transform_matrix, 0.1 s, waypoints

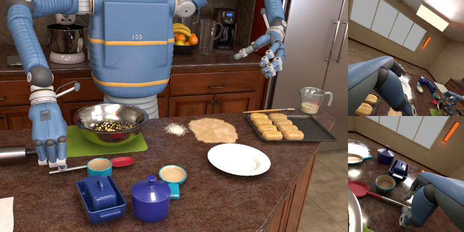R 906 -437 949, 1 12 -99, 100 -6 0, 14, tips 29 47 176, 31 103 178, 11 70 120, -19 65 107. L 697 374 1243, 15 -86 -49, -99 -14 -4, 154, tips 26 17 196, 37 -167 198, 7 -168 200, -22 -169 194. Camera 2064 -459 1643, -86 31 -40, 31 95 6
right matrix: 0.057 0.998 0.007 0.906 0.991 -0.057 0.122 -0.437 0.123 0.000 -0.992 0.949; gripper: 0.014; thumb: 0.029 0.047 0.176; index: 0.031 0.103 0.178; middle: 0.011 0.070 0.120; ring: -0.019 0.065 0.107
left matrix: 0.032 -0.989 0.147 0.697 -0.491 -0.144 -0.859 0.374 0.871 -0.044 -0.490 1.243; gripper: 0.154; thumb: 0.026 0.017 0.196; index: 0.037 -0.167 0.198; middle: 0.007 -0.168 0.200; ring: -0.022 -0.169 0.194

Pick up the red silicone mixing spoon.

right matrix: 0.060 0.998 0.007 0.906 0.991 -0.061 0.122 -0.436 0.123 0.000 -0.992 0.949; gripper: 0.015; thumb: 0.029 0.046 0.176; index: 0.031 0.104 0.178; ring: -0.019 0.065 0.105
left matrix: 0.032 -0.989 0.147 0.697 -0.492 -0.144 -0.859 0.375 0.870 -0.045 -0.491 1.242
